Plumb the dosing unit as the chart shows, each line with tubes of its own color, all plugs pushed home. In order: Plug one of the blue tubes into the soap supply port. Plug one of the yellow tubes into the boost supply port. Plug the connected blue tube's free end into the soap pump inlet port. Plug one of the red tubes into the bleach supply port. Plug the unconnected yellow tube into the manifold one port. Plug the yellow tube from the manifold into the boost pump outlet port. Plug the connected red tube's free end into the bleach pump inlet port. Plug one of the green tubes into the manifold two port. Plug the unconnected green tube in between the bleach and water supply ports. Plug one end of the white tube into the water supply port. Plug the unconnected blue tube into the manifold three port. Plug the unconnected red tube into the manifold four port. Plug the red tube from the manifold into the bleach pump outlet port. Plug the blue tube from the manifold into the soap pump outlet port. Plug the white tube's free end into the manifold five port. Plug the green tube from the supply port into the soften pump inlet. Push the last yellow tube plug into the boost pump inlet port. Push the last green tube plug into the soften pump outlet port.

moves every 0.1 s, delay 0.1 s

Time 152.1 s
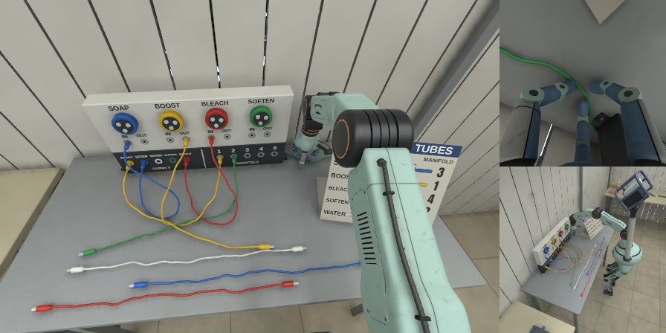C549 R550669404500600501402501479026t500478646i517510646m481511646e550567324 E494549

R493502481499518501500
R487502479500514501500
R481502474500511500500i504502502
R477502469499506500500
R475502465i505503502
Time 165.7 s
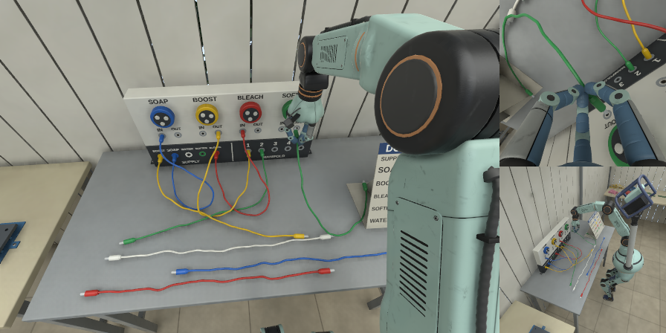C549 R535618378500600500463500593000t500494648i511505648m495503648e545529296 E494549

B493534501
B493533501
B494531500
B495527500
B495523500
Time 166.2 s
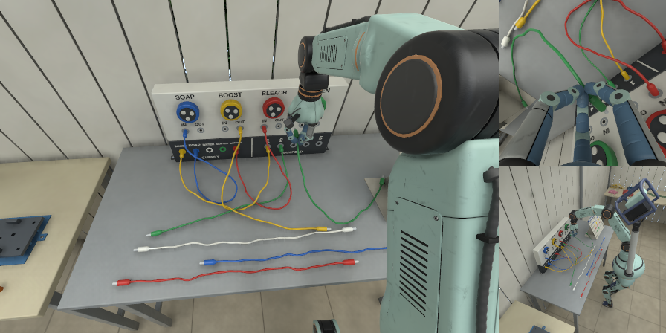C549 R535618379500600500463500593000t500494648i511505648m495503648e543529295 E494549

B496519500
B497515500
B498510500
B499505500
hold
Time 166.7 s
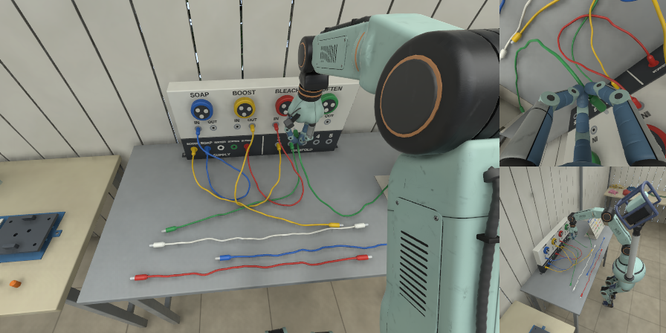C549 R535618379500600500463500593000t500494648i511505648m495503648e545529296 E494549

hold
hold
hold
R498500499
R491500495
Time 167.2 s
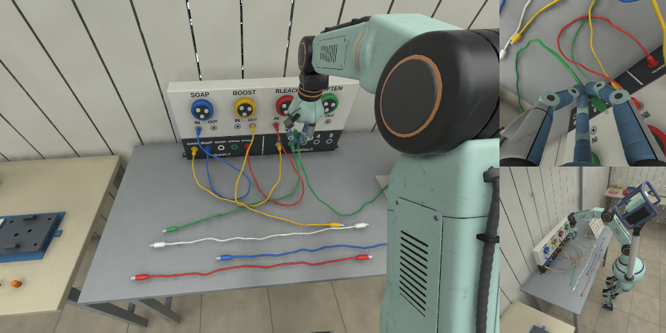C549 R535618379500600500463500593000t500494648i511505648m495503648e545529296 E494549

R481500490
R470500483
R461500478
R456499476500499500500
R454500475500499501500
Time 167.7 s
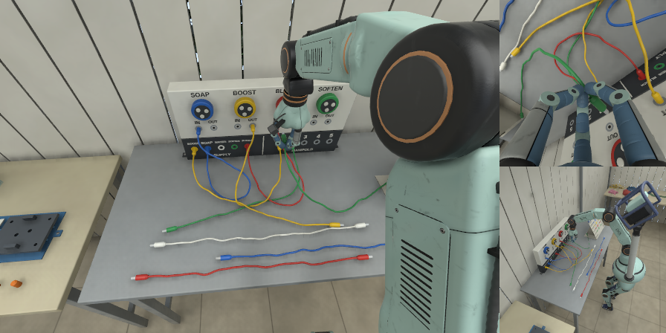C549 R523618372501600500463500593000t500494648i511505648m495503648e541526291 E494549

R452500474501499501500
R452500474
R452500474500499501500
R452500474500499501500
R452500474501498501500
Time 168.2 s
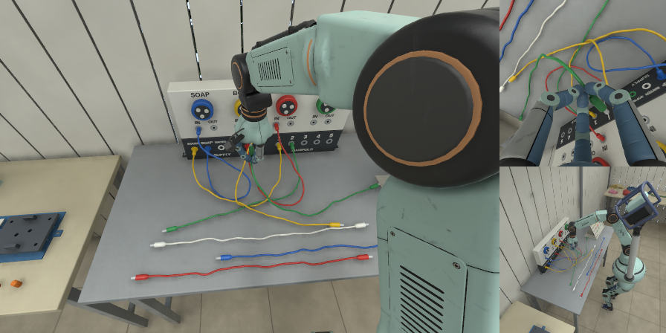C549 R500618359501600502461499592000t500494648i511505648m495503648e533523284 E494549

R453500474
R453500474500499501500
R453501475500499501500
R453504477501498500500
R456507483
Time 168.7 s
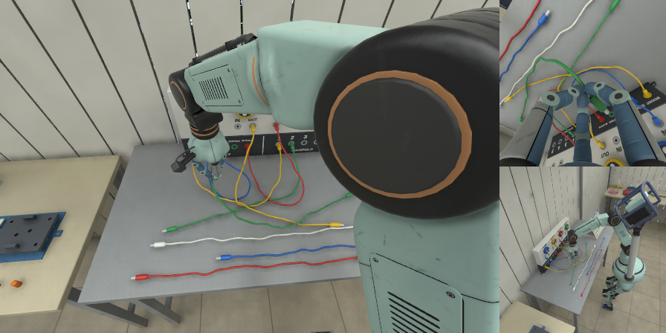C549 R472618343500600503459497591000t500494648i511505648m495503648e524523280 E494549

R476517504500499501500
R499527526500499501500
R518528537501498501500
R527525539
R531523539501499501500
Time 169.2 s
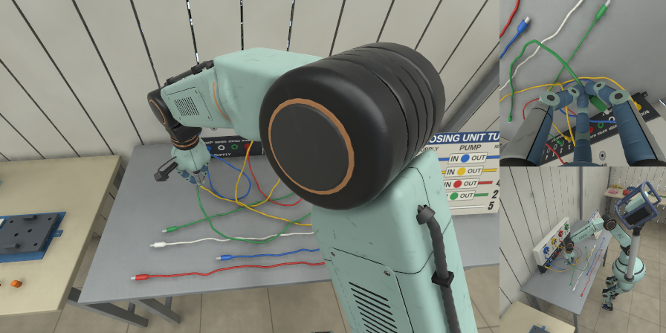C549 R463629348500600504456496590000t500494648i511506648m495503648e517530286 E494549

R531523539501499500500
R529524539502499500500
R528525540502499500500
R524526541
R519526540501499500500
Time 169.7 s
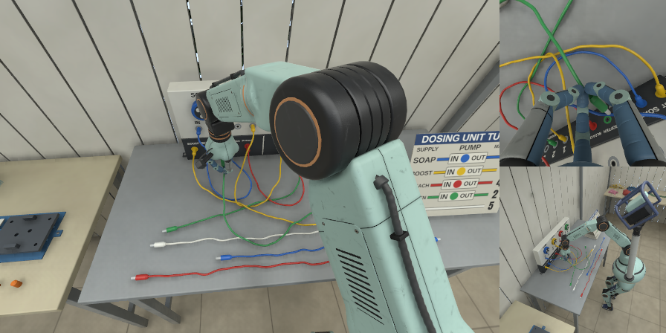C549 R479642370499600506454495589000t500494648i511505648m495503648e520539299 E494549

R513525536
R507523531
R502518524
R500514517
R499507509
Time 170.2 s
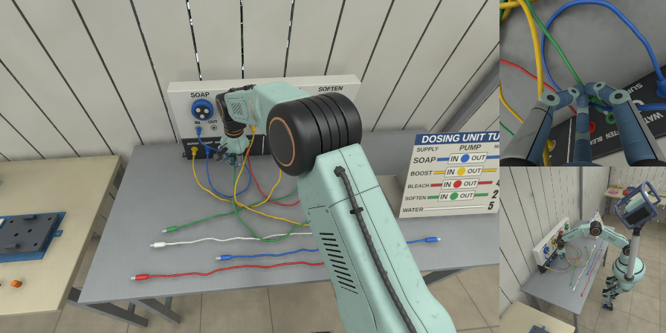C549 R485654388499600506453494588000t500494648i511506648m495503648e520556312 E494549

hold
R500500500
hold
hold
hold
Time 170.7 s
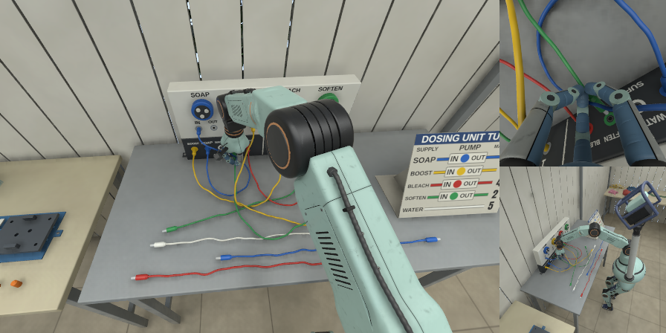C549 R485656390499600507453494588000t500494648i511506648m495503648e519558314 E494549

R500500501
hold
hold
hold
R501499504
R501499508501501500500
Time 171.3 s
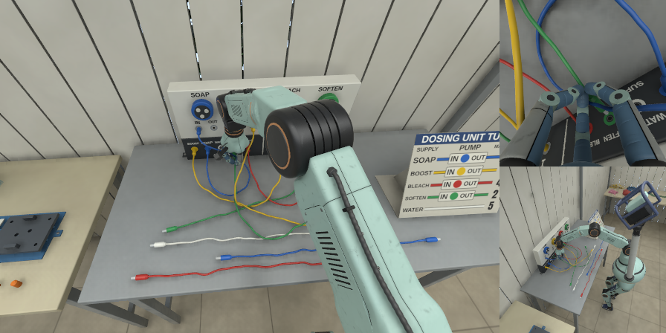C549 R485656391499600507453494588000t500494648i511506648m495503648e519559314 E494549

R500500508501502500500
R500501507
R500501506
R501502505
R501502505
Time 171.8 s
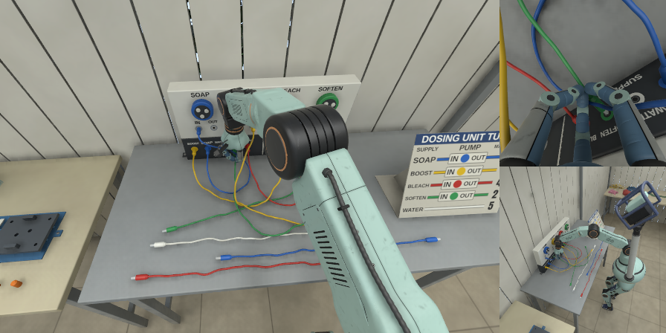C549 R485656394499600507455493589000t500494648i511506648m495503648e519562316 E494549

R501503504500501500500
R500501502502504500500
R499499501505506501500
R499498501506508502500
R499499501506508502500
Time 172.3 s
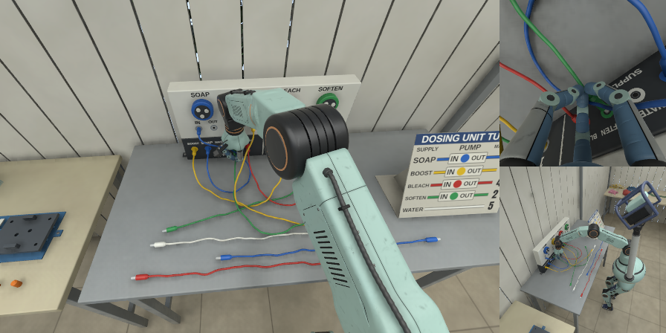C549 R485657396499599511460490591000t500494648i511505648m495503648e519562316 E494549

R499499501506508502500
R498499501506508502500
R498498503
R499499505
R500500506
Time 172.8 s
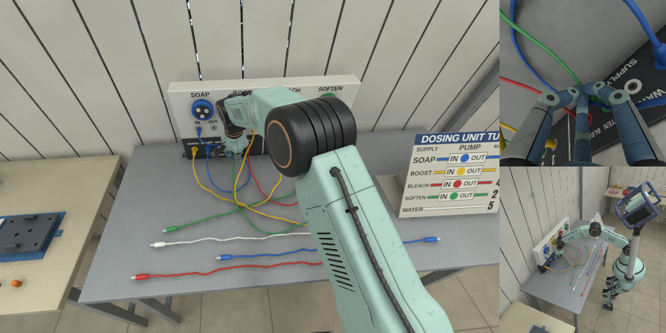C549 R484656396498598520472480594000t500493648i511505648m495502648e519557313 E494549

R499500507
hold
hold
hold
R500500499
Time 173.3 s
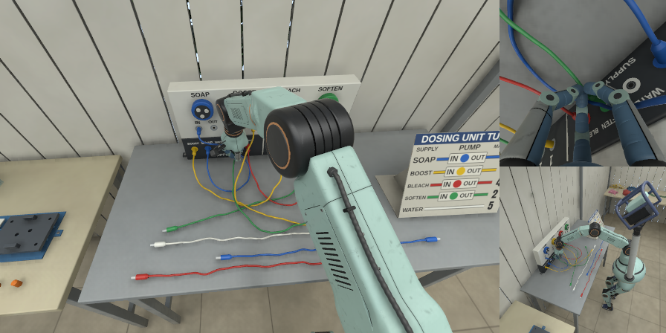C549 R484656398498598520472480594000t500493648i511504648m495501647e519558314 E494549

R501500495
R501500493
R501500491
R501500489
R500500490
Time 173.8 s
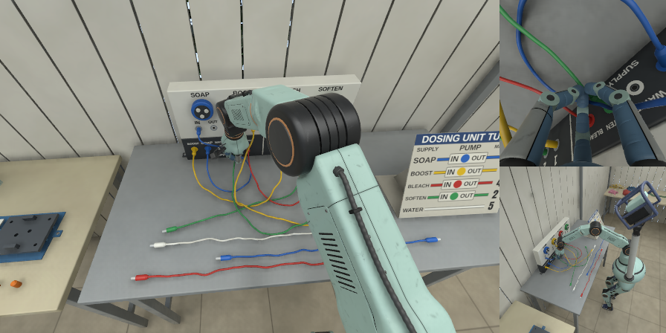C549 R484656394498598521472480594000t500494647i511505648m495503648e520555312 E494549

R500500494
hold
hold
R500499502496497499500
R500497503492493499500
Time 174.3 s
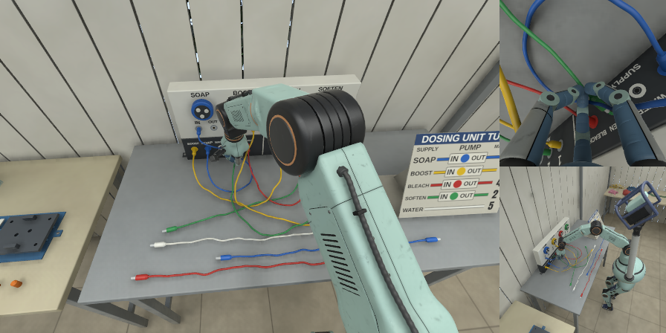C549 R484656392498598520472480594000t500494647i511505648m495503648e520553310 E494549

R500498505491492499500
R500500506492494498500
R500501505495496499500
R500502504
R501502504
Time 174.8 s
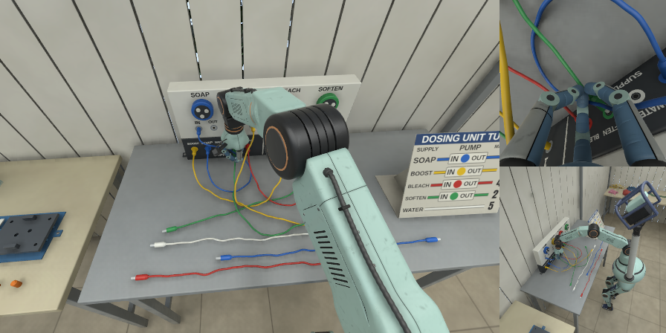C549 R484656394499600507461493592000t500494647i511505648m495503648e519561315 E494549

R501503504501501500500
R500502503504504501500
R499500501507507501500
R499499500509508502500
R498499501509507502500
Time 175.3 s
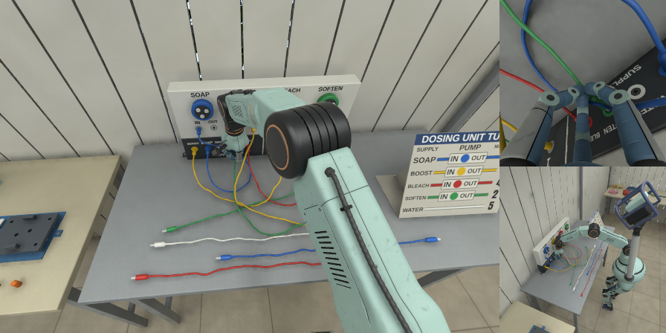C549 R484657395498599514468486594000t500494647i511505648m495503648e519560315 E494549

R498499503506504501500
R499499505
R500500506
R500500506
hold
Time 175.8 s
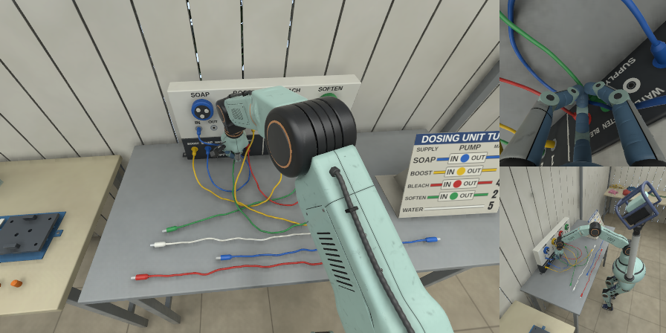C549 R484656397498598521473479594000t500493648i511505648m495502647e519557313 E494549

hold
R500500500
R500500496
R501500493
R501500490
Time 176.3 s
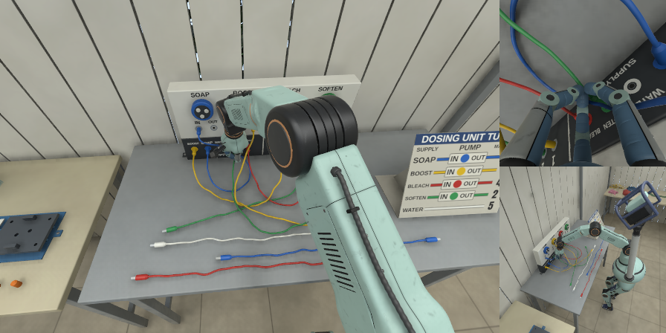C549 R484656396498598521473479594000t500494647i511505648m495503648e519556312 E494549

R501500489
R501500490
hold
R500500499
hold
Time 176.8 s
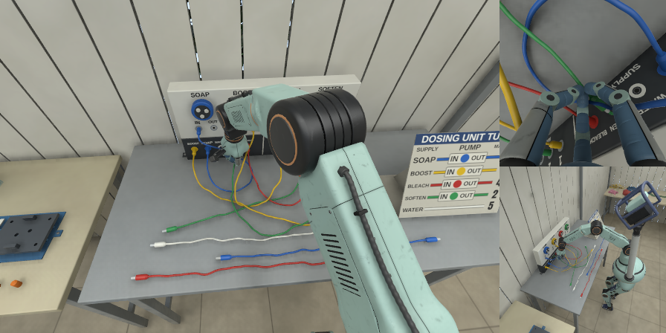C549 R484656392498598521473479594000t500494647i511505648m495503648e520552310 E494549

hold
R500499502495497499500
R500497503491493498500
R500497505490492498500
R499499506492494498500
R499501505495497499500
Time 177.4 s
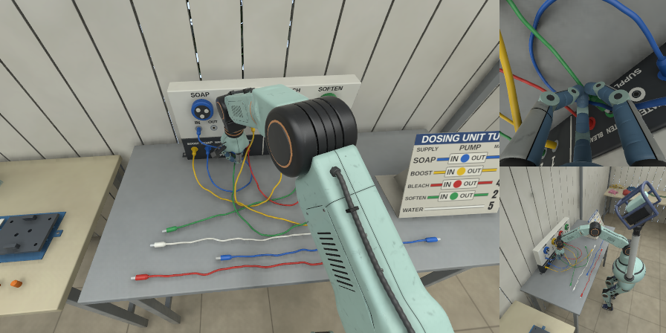C549 R484655393499599511465489593000t500494647i511505648m495503648e519558314 E494549

R500503504
R502503504
R502503504501500500500
R500501503504503501500
R499500501508506502500
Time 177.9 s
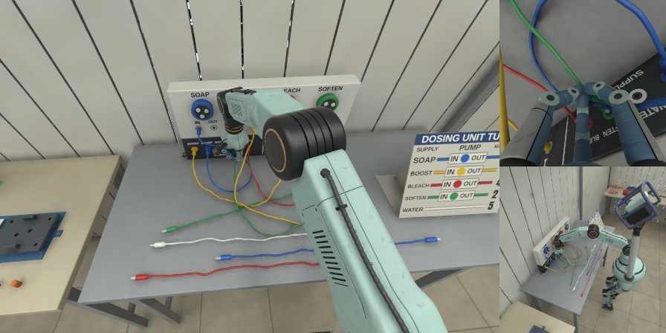C549 R485657395499600507462494592000t500494647i511505648m495503648e519563316 E494549

R498499500509508502500
R498498500509508502500
R498499502
R499499505
R500500506
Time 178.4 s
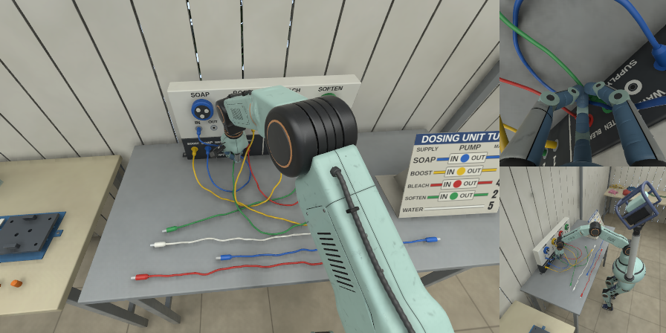C549 R484656396498598520473480594000t500494647i511505648m495503648e519556313 E494549

R500500506
R500500505
R500500503501500500500
hold
hold
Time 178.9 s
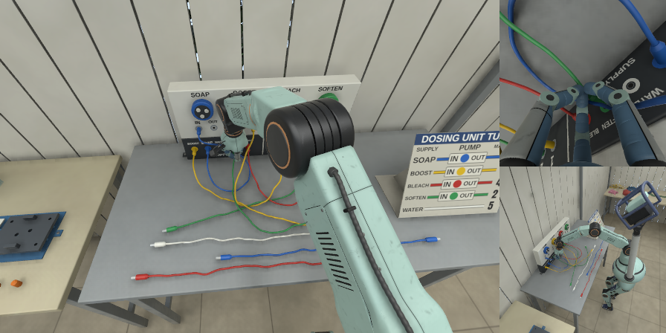C549 R484656397498598520473480594000t500493648i511504648m494502647e519558314 E494549

R500500499
R501500495
R501500493
R501500490
R501500489
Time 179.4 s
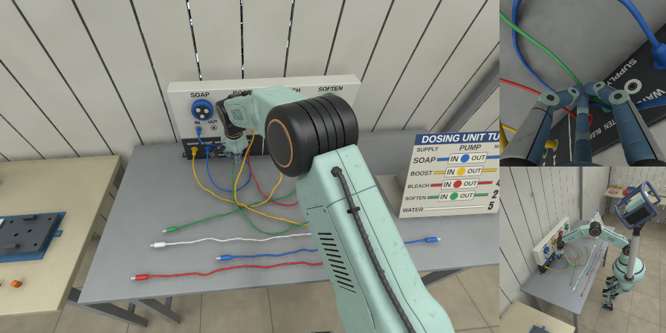C549 R484656395498598521473479594000t500494647i511505648m495503648e519555312 E494549

R501500491
R501500495
hold
R500500500
hold
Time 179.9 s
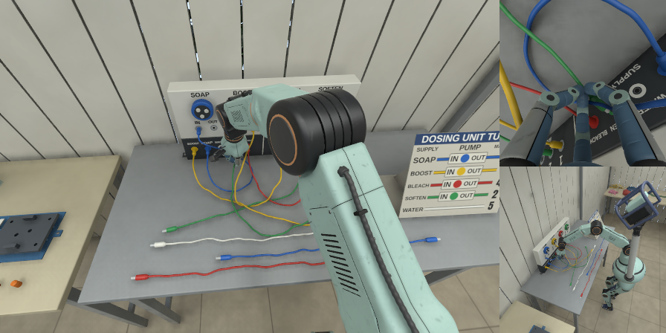C549 R484656391498598521473480594000t500494647i511505648m495503648e520552310 E494549

R500500500499500500500
R500499502495496499500
R500498505492493498500
R499498506491492498500
R499499505492493499500
R500501505495496499500
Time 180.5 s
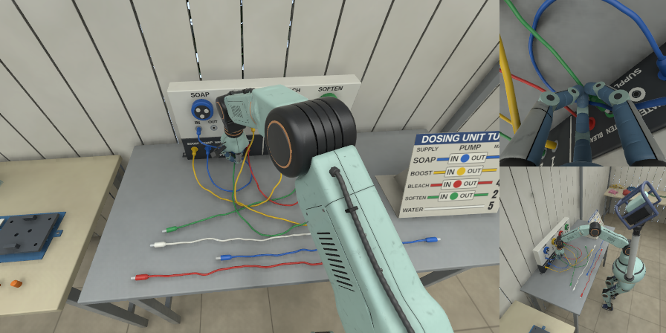C549 R484656393499599511465489593000t500494647i511505648m495503648e519558314 E494549

R501503505
R501503505
R501503504501501500500
R500501502504503501500
R499499501507506502500
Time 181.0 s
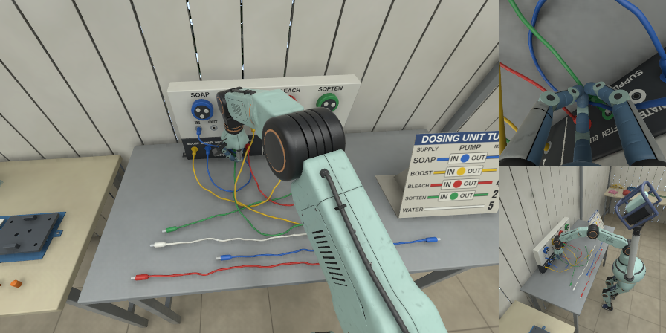C549 R484657395499600507462494592000t500494647i511505648m495503648e519564316 E494549

R499498500509508502500
R498499500509507502500
R498499502506504501500
R499499505
R500500506
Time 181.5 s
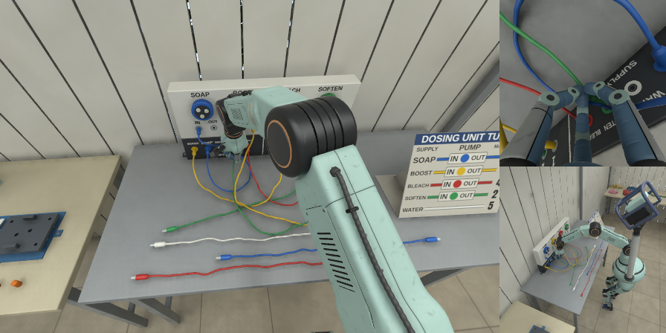C549 R484656396498598520473480594000t500494647i511505648m495503648e519556313 E494549

R500500506
R500500505
hold
hold
R501500499
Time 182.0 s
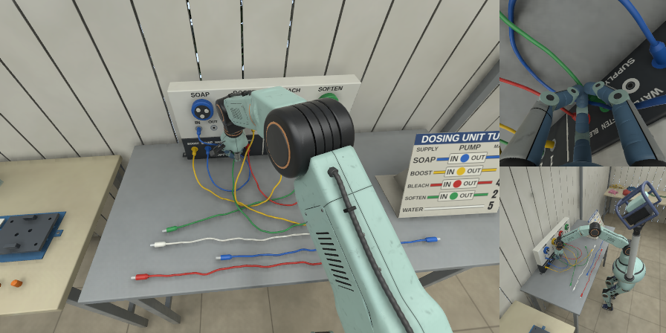C549 R484656397498598520473480594000t500493648i511504648m494502648e519558314 E494549

R501500495
R501500492
R501501490
R501500489
R501499491
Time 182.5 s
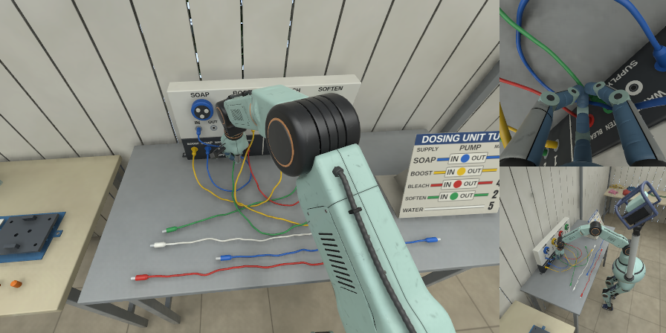C549 R484657394498598521473480594000t500494647i511505648m495503648e519554311 E494549

R500500495
hold
hold
hold
R500498501495497499500
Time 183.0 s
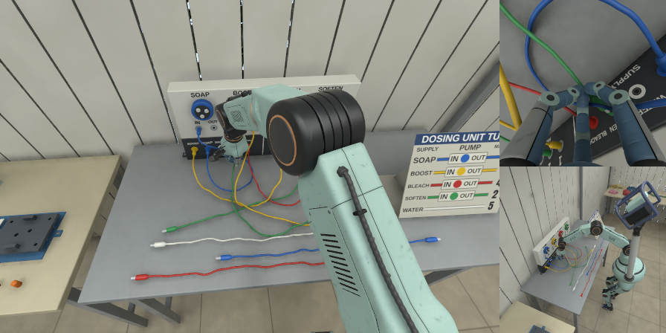C549 R484656391498598520473480594000t500494647i511505648m495503648e520552310 E494549

R499496502491494499500
R499496504491494499500
R499498504492495498500
R500500504
R500502504499499500500
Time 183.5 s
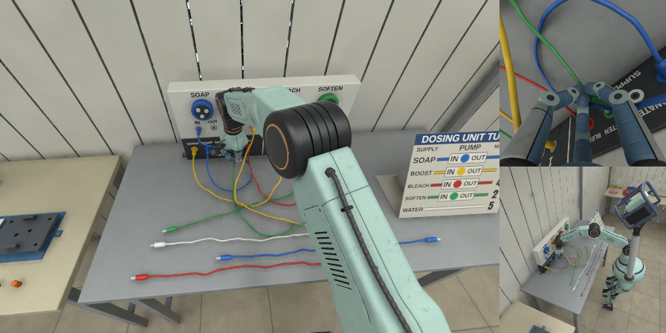C549 R484655392499600507464493593000t500494647i511505648m495503648e519559314 E494549

R501503504
R501502504
R500501503504503501500
R499500501507505501500
R498499499509506502500
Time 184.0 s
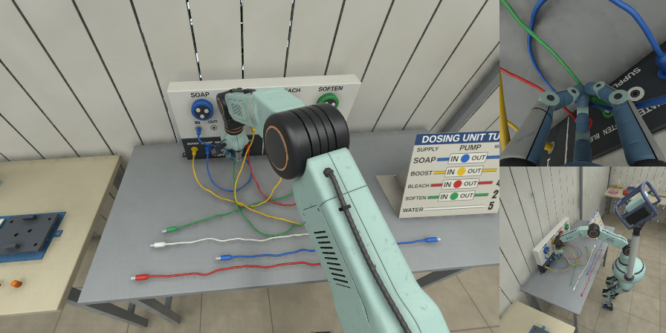C549 R484656394499600509466491593000t500494647i511505648m495503648e519561315 E494549

R498499500509506502500
R499499502506504501500
R499499504
R500500506
R500500507
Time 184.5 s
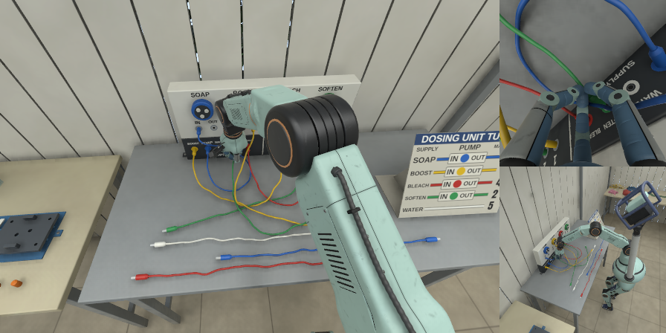C549 R483656395498598520473480594000t500493647i511504648m495502647e519555312 E494549

hold
hold
hold
R500499501
R501499497
R501499494
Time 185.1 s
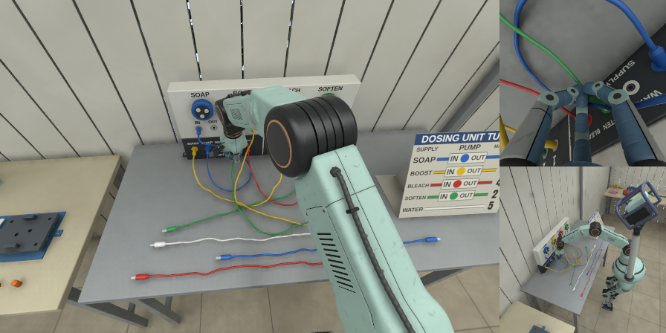C549 R483656395498598520473480594000t500493648i511504648m494502647e519556313 E494549

R501500491
R501500490
R501499491
R500500495
hold
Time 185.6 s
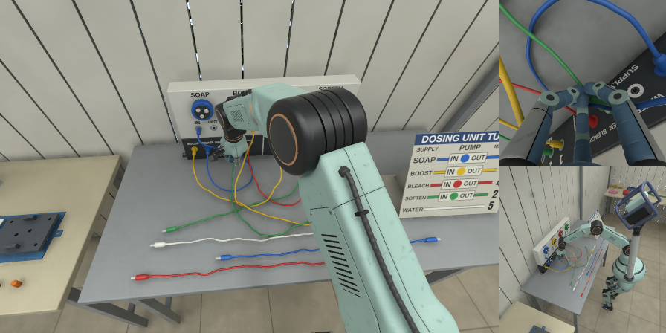C549 R484656391498598521473479594000t500494647i511505648m495502647e520552310 E494549

hold
hold
R499500487
R497501474
R493500463498498500500
R490500456496497500500
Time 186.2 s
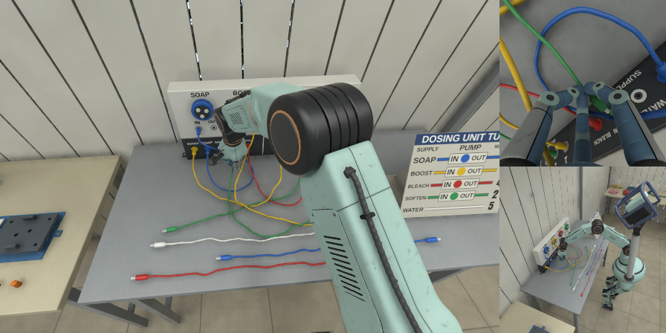C549 R483656385498598521473479594000t500494647i511505648m495502647e520548307 E494549

R487500452495496499500
R484497453495495499500
R484484459495494499500
R488470469494495500500
R492458480494495500500
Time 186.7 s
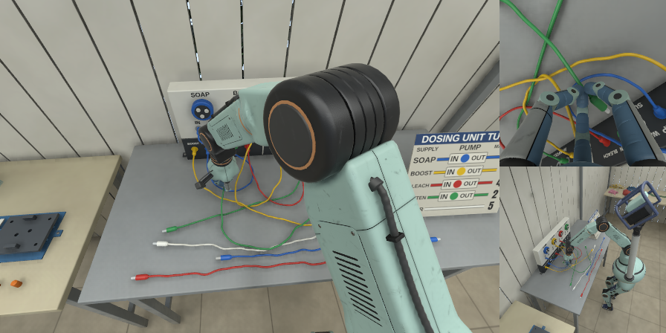C549 R477655363497599514467485593000t500494647i511505648m495502647e518537296 E494549

R496454491495496499500
R499457498
R500464501499499500500
R501478501
hold
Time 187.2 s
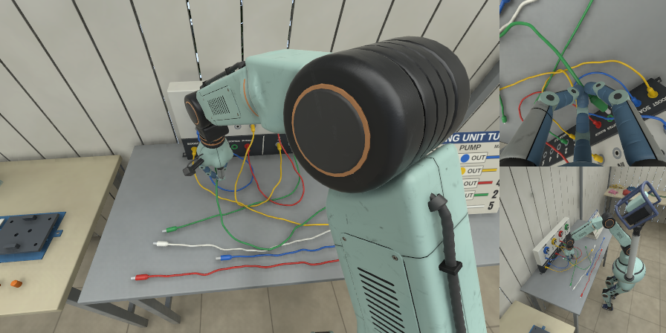C549 R474631355497600508460492591000t500494647i511505648m495503647e522529288 E494549

hold
hold
hold
R502498515500503500500
R505497530500506500500
